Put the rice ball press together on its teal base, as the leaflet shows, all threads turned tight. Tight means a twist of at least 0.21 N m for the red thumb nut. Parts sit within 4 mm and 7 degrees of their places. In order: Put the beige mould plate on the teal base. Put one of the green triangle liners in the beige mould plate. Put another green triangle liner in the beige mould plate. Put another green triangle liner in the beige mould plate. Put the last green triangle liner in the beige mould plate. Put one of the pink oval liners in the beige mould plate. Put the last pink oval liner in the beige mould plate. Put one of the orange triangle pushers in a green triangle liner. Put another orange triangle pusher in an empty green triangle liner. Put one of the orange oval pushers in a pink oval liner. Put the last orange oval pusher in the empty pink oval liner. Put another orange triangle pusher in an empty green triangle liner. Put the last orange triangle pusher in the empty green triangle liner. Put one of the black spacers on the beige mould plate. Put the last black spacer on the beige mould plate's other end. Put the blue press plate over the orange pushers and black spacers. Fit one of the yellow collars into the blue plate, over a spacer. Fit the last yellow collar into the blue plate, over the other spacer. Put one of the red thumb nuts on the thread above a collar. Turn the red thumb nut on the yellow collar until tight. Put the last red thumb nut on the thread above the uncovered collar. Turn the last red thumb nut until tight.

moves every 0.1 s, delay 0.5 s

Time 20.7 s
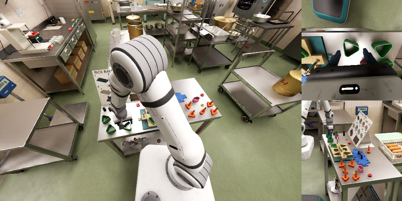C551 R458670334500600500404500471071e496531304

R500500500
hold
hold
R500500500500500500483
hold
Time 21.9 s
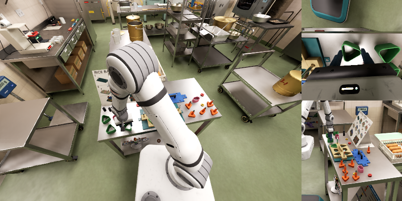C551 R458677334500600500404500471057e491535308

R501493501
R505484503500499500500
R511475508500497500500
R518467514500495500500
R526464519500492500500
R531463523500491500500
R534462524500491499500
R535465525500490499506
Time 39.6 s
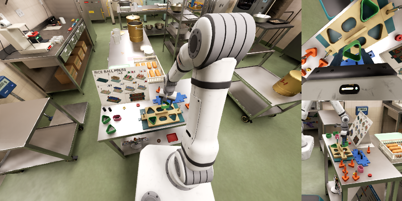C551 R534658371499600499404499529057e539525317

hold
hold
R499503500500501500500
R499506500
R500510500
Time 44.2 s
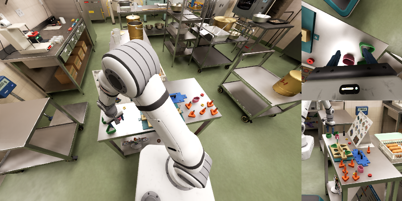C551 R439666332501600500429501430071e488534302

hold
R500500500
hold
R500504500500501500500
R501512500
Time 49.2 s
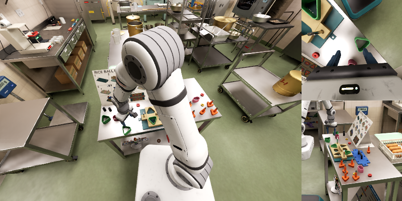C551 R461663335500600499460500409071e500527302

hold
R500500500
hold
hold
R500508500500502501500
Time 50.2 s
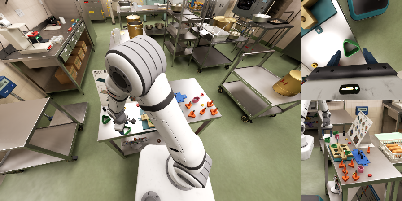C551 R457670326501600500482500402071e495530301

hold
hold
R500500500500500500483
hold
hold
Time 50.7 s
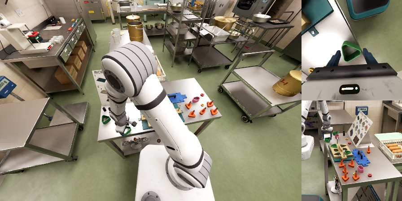C551 R457677326500600500479500402071e490534304

hold
hold
hold
R501497500
R501492501
R505484505500502500500
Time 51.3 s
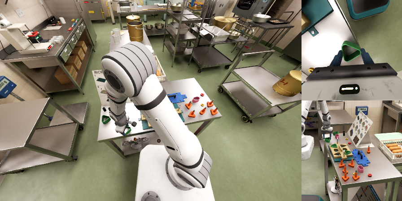C551 R457677326500600500479500402057e490534304

R511474511500505500500
R520467518500509500500
R528463524500512500500
R532463528500513499500
R533463530500513499500
R534466531500514499500
R536471532500515500500
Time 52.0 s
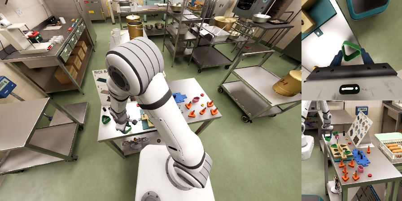C551 R460669329500600500475500403057e499528302

R538480534500516500500
R540490536500517499500
R539502535500516499500
R535515532501515499500
R529527527501512500500
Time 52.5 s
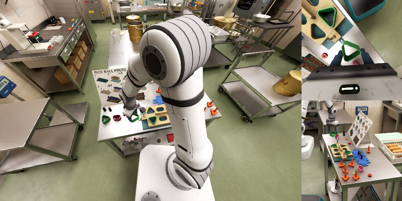C551 R474653342500600499456499410057e513521299

R521538520501509500500
R514539514500506500500
R509531508500504499500
R505517504
R502507501
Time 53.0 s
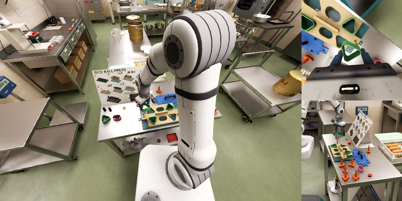C551 R494651360500600499431499427057e522523308

hold
hold
hold
R500502499
R500506499
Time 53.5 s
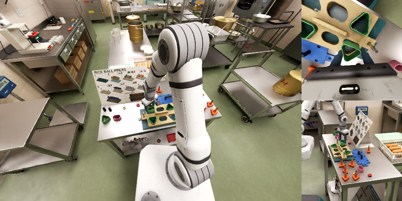C551 R500665366500600499426500433057e520529318

R500509500
R499511500
R500513500
R500515500
R500513500
R500509500
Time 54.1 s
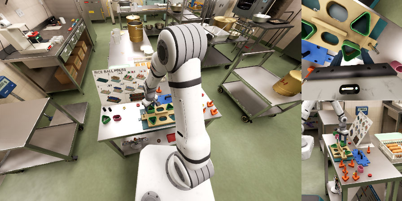C551 R500667366500600499426500433057e519530320

hold
hold
R500501500500500500514
R500500500
hold
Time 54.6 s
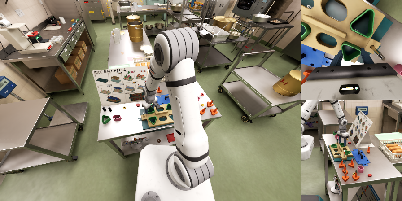C551 R500673366500600499426500433057e518533324

R500499500
R500494499
R499485499
R495471499500501500500
R489461498500502500500
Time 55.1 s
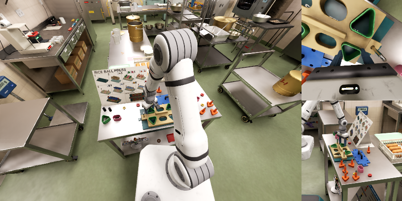C551 R499674366500600499426500433061e517533325

R477462496500504500500
R466471493500505500500
R454488492500507500500
R446501490500509500500
R441509489500510500500
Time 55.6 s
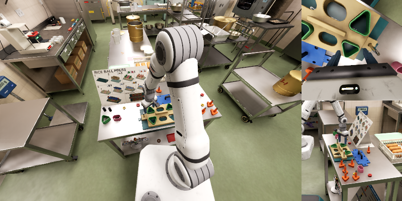C551 R497664365500600500425500434071e519528317

R440511489500510501500
R440511489500509501500
R441511490499509501500
R440511490499510501500
R440511489500510501500
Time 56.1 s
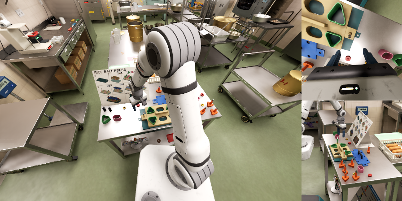C551 R475659361501600500417501444071e510528312

R440511489500510501500
R441511489500509500500
R443511490500509500500
R446510490500509501500
R458507492500507501500
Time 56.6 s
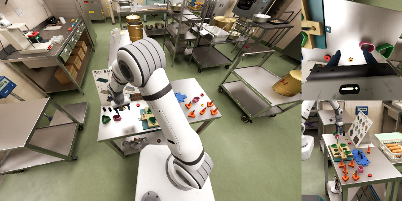C551 R445664355500600500409500459071e492537313

R472504495500504501500
R487502498
hold
hold
hold
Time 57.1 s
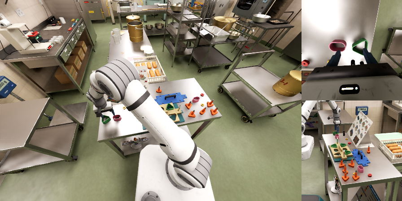C551 R418669350501600500404501474071e477549312

hold
R500508500500501500500
R500516500
R501519500
R501516500
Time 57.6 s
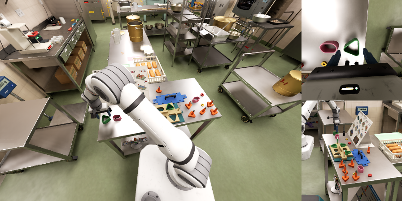C551 R415670350500600500403500475071e475551311

R501509499
hold
hold
hold
R500500500500501500483
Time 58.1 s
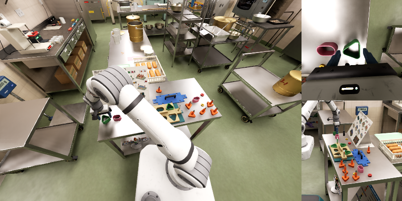C551 R415676350500600500403500476071e473554313

hold
R500500500500500500500
hold
hold
hold
hold
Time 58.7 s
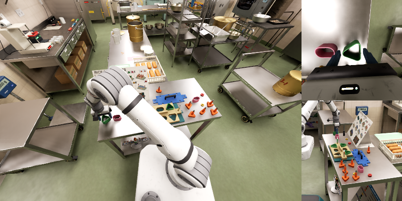C551 R415677349500600500403500477069e473555313

hold
R500499500
R501494500
R502487500
R510475500500499500500
R519465501500498500500
R533463501500497500500
R544468501500495500500
R553476502500494499500
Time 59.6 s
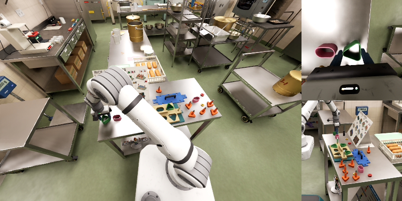C551 R415676349500600500403500476057e474553312

R557481502500494499500
R559484502500494500500
R559484501500494500500
R559483502500494499500
R558483502500494499500
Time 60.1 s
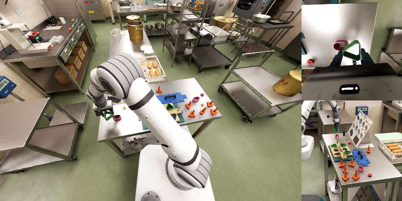C551 R427662350500600500404500472057e484541310

R559484502500493499500
R559485502500493499500
R559488502500494499500
R559492502500494499500
R560498502500494500500
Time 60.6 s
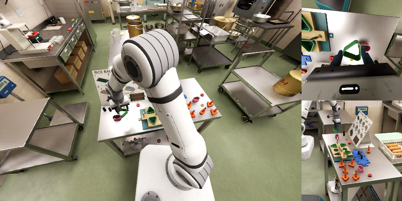C551 R459652351500600500408500461057e507526304

R561502502500494500500
R560507502500494499500
R560510502500493499500
R559513503500493499500
R560515503500494499500
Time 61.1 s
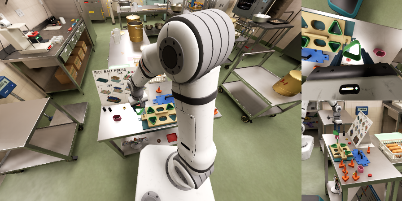C551 R488646352500600500413500451057e523519298

R559517503500494499500
R557519502500494499500
R551523503500494499500
R543528502500495499500
R529526502500497499500
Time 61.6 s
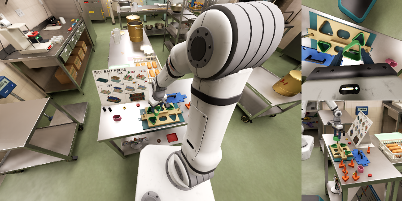C551 R518650353499600500419499441057e534518299

R516520501
R506510501
R502504500
hold
hold
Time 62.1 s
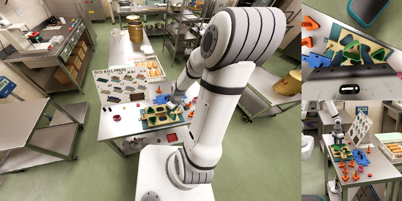C551 R542662354499600499425499434057e543522310

hold
R500503501
R500506501
R500509501
R500511500
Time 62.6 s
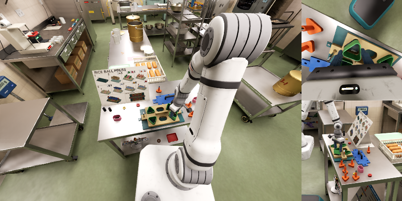C551 R545666354500600499425499434057e544523313

R500514500
R500515500
R500513500
R500509500
hold
hold
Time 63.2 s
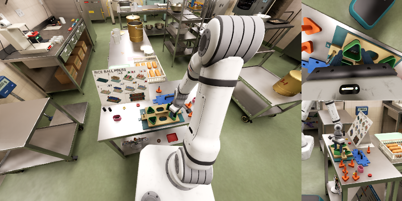C551 R545669355500600499425499434057e544525317

R500501500500500500514
R500500500
hold
R500498500
R499494500
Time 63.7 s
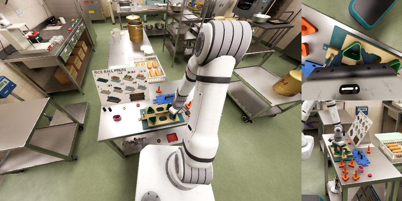C551 R545674355500600499425499434057e544528322

R497489500
R489483499500498500500
R479479499500494500500
R464480499500490500500
R453485499500488500500
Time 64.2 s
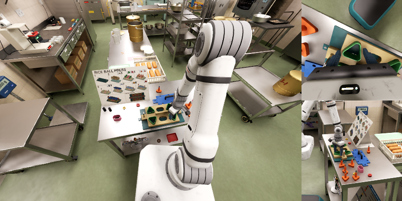C551 R545673355500600499425499434071e544528321

R446492499500486500500
R443497499500485500500
R442500499500484501500
R442501499500485501500
R442502500500485501500
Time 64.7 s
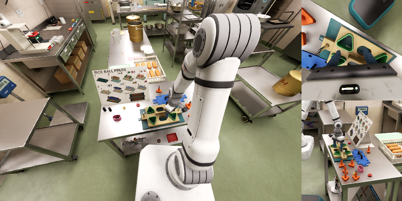C551 R532665354500600499433500426071e537523312

R442503499500485501500
R442504499500484501500
R442505499500484500500
R442505499500485500500
R442505500500485501500
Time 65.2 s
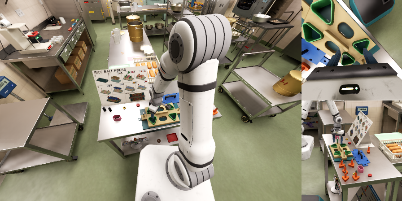C551 R504664354500600500454500411071e522524311

R443505499500485501500
R443505499500485501500
R443505499500485500500
R443505500500485500500
R445505499500485500500
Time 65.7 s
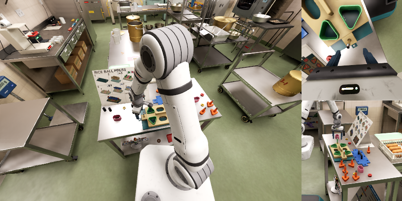C551 R478666353501600500477500403071e510528312

R449504499500486501500
R461503499500490501500
R475502500500494501500
R489501500500497500500
hold
